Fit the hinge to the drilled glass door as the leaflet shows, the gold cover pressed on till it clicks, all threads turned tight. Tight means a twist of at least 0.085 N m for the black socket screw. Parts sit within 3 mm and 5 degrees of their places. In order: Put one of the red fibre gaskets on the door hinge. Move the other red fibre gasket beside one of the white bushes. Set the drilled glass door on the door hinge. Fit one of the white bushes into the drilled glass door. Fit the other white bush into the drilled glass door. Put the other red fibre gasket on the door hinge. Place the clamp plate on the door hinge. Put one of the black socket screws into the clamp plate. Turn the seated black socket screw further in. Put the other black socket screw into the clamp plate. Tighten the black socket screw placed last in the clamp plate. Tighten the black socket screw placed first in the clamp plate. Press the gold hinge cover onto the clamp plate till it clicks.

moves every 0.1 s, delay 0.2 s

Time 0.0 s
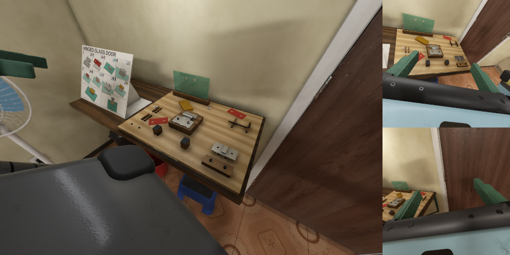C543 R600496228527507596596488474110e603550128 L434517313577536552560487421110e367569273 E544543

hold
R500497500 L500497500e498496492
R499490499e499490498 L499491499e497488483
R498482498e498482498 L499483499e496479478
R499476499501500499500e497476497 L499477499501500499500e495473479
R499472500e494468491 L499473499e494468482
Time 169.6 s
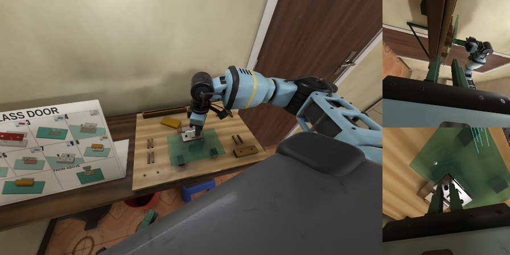C548 R510606341500600500474500403014e587553331 L471618271540499592499400499024e394600170 E473548

hold
hold
R500500500500500500486
hold
hold
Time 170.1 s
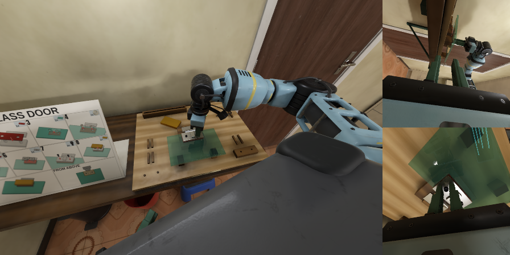C548 R510607341500600500475500403014e587554331 L471618271540499592499400499024e394600170 E473548

hold
R500500500500513500500
R500500500500537500500
R500500500499553500500
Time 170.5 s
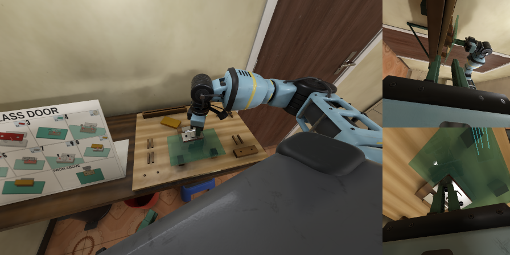C548 R510607341500600500473500404008e587554331 L471618271540499592499400499024e394600170 E473548

R500500500499558500500
R500500500500559500500
R500500501500559500500e500500500
R500500501500559500500
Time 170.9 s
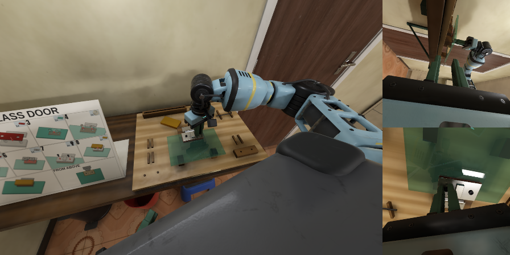C548 R510607341500600500413500450008e587555330 L471618271540499592499400499024e394600170 E473548

R500500501500559500500
R500500501500558500500
R501500501500559500500
R501500501500559500500
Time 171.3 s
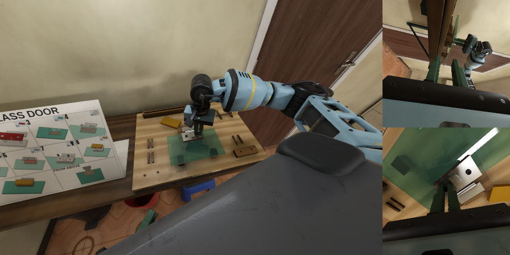C548 R510607341500600500407500536008e586556330 L471618271540499592499400499024e394600170 E473548

R501500501500559500500e500501500
R501500500500559500500
R501500500500559500500
R501500500499558500500
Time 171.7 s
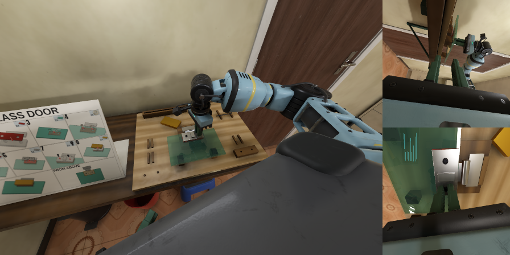C548 R510607341500600500469500595008e586558330 L471617271540499592499400499024e394600170 E473548

R501500500499558500500
R501500500500559499500
R501500500500559499500e499502500
R501500500499559500500
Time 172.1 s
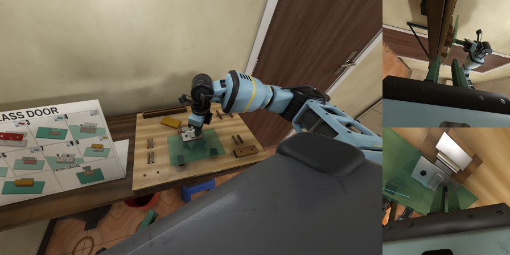C548 R510607341499600500553501585008e586560329 L471617271540499592499400499024e394600170 E473548

R501500500499558500500
R501500500500559500500
R501500500500559499500
R500500500499559499500
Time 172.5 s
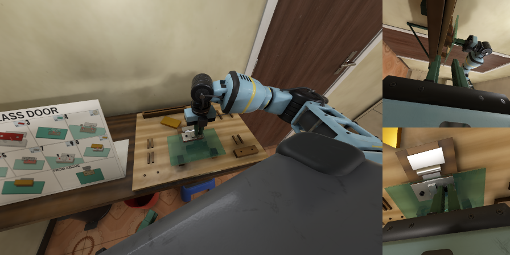C548 R510607341499600500599501512008e586561329 L471617271540499592499400499024e394600170 E473548

R500500500499559500500e499502499
R500500500500558500500
R500500500500559500500
R500500500500546500500
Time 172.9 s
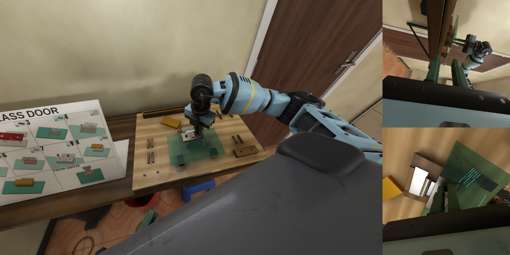C548 R510608342500600500572500431008e585564329 L471618271540499592499400499024e394600170 E473548

R500500500500522500500
R500500500500505500510
R500500500500500500506
R500500500500500500500
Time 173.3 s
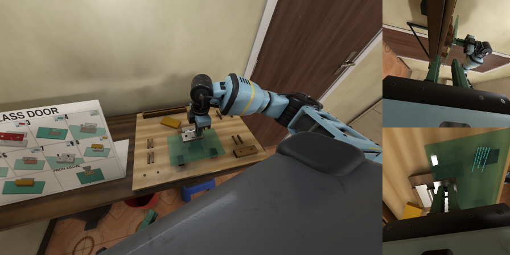C548 R510608341500600500528500404008e585566328 L471618271540499592499400499024e394600170 E473548

hold
R500498500500487500500
R500494500500463500500
R500494500500447500500
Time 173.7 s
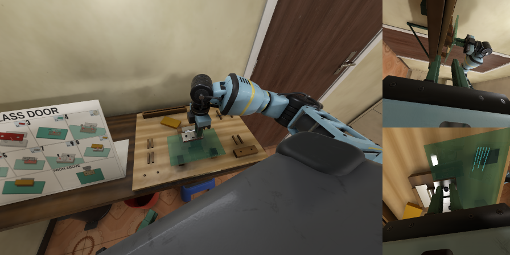C548 R510608341500600500530500404014e585566328 L471618271540499592499400499024e394600170 E473548

R500497500500442500500
R500500500500441500500
R500500500501440500500e502492502
R500499500501441500500
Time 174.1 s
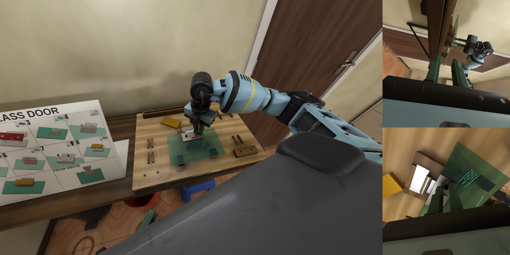C548 R510606341500600499588500453014e585563329 L471618271540499592499400499024e394600170 E473548

R500500500500441500500
R500500500500442500500
R500500500500442500500
R500500500500441500500
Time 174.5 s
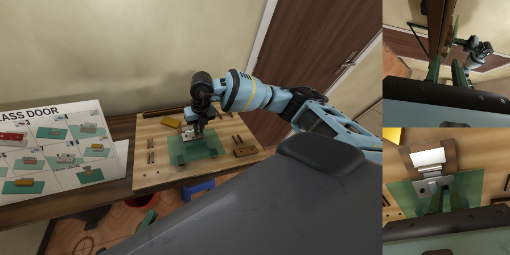C548 R510605341500600500592500539014e586561330 L471617271540499592499400499024e394600170 E473548

R500500500500441500500
R500500500500441501500
R500500500500441501500e502493500
R500500500500442500500
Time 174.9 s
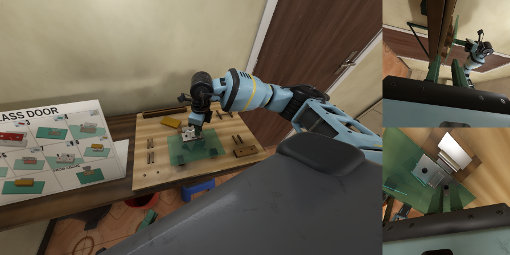C548 R510605341500600500528500596014e586559330 L471617271540499592499400499024e394600170 E473548

R500500500500442500500
R500501500500441500500
R500499500501441500500
R500500500500441500500
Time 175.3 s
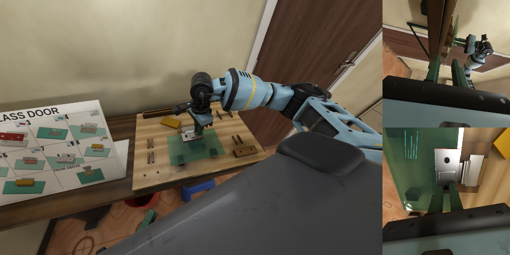C548 R510606342500600499444500583014e586558330 L471618272540499592499400499024e394600170 E473548

R500500500500441500500
R500500500500441500500
R500500500500441500500e501494501
R500500500500442500500
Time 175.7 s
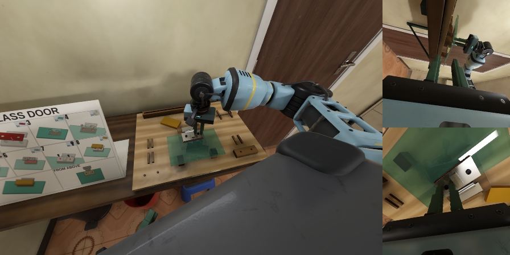C548 R510606342500600500400500508014e586557330 L471618272540499592499400499024e394600170 E473548

R500500500500442501500
R500500500500441500500
R500500500501441500500
R500502500500454500500
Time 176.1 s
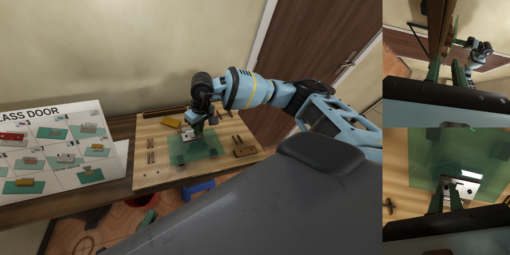C548 R510606342500600499430499429014e587555330 L471618272540499592499400499024e394600170 E473548

R500505500500478500500
R500506500500494500500
hold
R500501500
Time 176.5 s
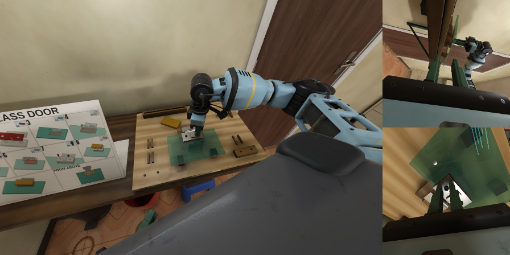C548 R510607342500600500476500403014e586555330 L471618272540499592499400499024e394600170 E473548

hold
hold
R500500500500500500486
hold
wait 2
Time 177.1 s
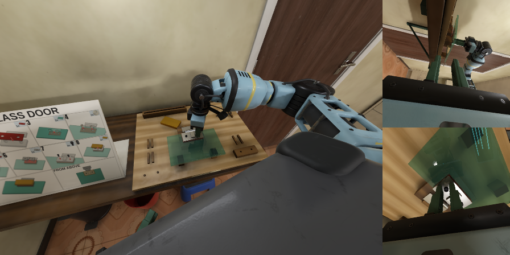C548 R510608342500600500476500403013e586555330 L471618272540499592499400499024e394600170 E473548

R500500500500513500500
R500500500500537500500e500499500
R500500500500553500500
R500500500500558500500
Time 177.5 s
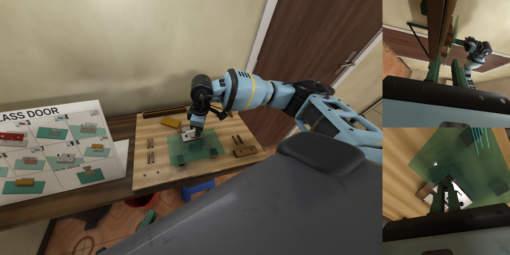C548 R510608341500600500468500405009e586555330 L471618272540499592499400499024e394600170 E473548

R500500500500559500500
R500500501500559500500
R500500501500559500500
R500500501500560500500e500501500
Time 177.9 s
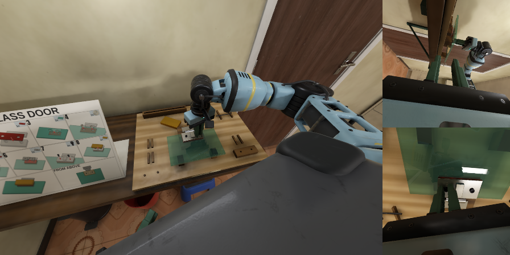C548 R510608341500600500408500460009e586556330 L471618272540499592499400499024e394600170 E473548

R500500501500559500500
R501500501500559500500
R501500501500559500500
R501500501500559500500
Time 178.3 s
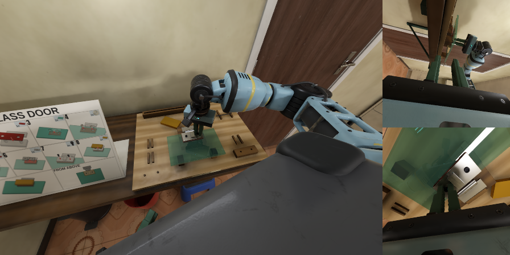C548 R510608341500600500411500545009e586558330 L471618272540499592499400499024e394600170 E473548

R501500501500559500500
R501500500500559500500e500501500
R501500500500559500500
R501500500499559500500
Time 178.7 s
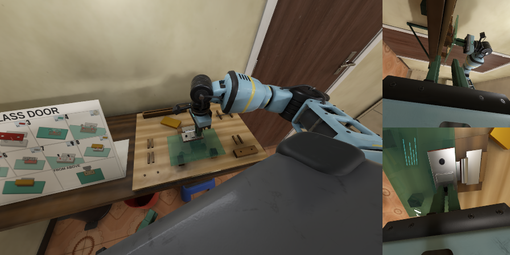C548 R510608341500600500479500598009e586560330 L471618272540499592499400499024e394600170 E473548

R501500500499559500500
R501500500500559500500
R501500500500559499500
R501500500499559500500
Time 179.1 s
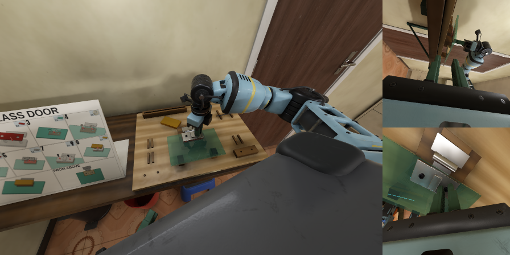C548 R510608341499600500562501578009e586561329 L471618271540499592499400499024e394600170 E473548

R501500500499559500500e500502499
R500500500500558499500
R500500500500558499500
R500500500500559500500
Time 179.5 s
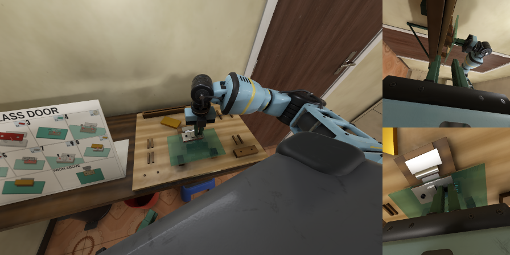C548 R510608342499600500600501501009e586563329 L471618271540499592499400499024e394600170 E473548

R500500500499559500500
R500500500499559500500
R500500500500546500500
R500500500500522500500
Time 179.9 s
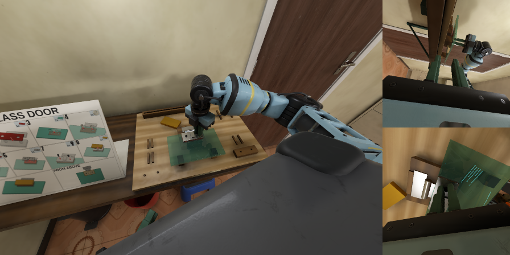C548 R510608342500600500564500423009e585566328 L471618272540499592499400499024e394600170 E473548

R500500500500505500510
R500500500500501500505
R500500500500500500500
hold
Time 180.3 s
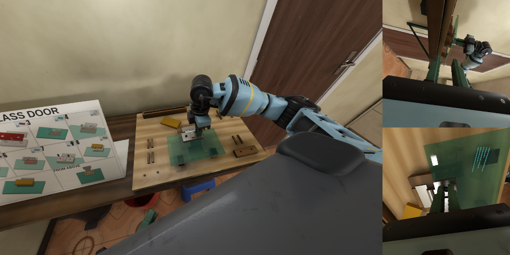C548 R510608341500600500527500404010e585568328 L471618272540499592499400499024e394600170 E473548

R500498500500486500500e501494502
R500494500500463500500
R500492500500447500500
R500496500500442500500
